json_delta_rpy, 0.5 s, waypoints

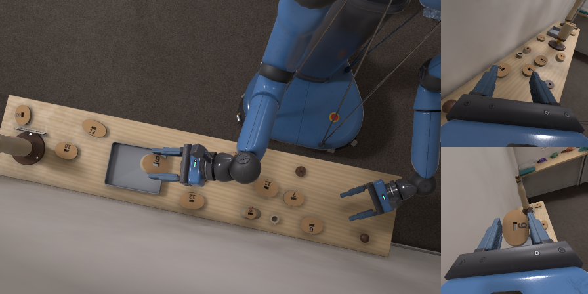R 483 -474 391, 16 -96 -25, -98 -12 -16, 52. L 480 99 119, 50 -79 -35, -85 -53 -1, 65. Base. Camera 491 -311 1389, -8 -2 -100, -21 98 0

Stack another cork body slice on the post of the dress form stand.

{"right": {"position": {"x": -22.2, "y": 72.5, "z": -61.6}, "rotation": {"roll": 24.8, "pitch": 11.2, "yaw": 2.1}, "grip": 0.35}, "left": {"position": {"x": 12.9, "y": -147.0, "z": -46.7}, "rotation": {"roll": 16.6, "pitch": 10.9, "yaw": -24.0}}, "base": {"forward": 0.0, "left": 0.2, "turn_left": 0.0}}
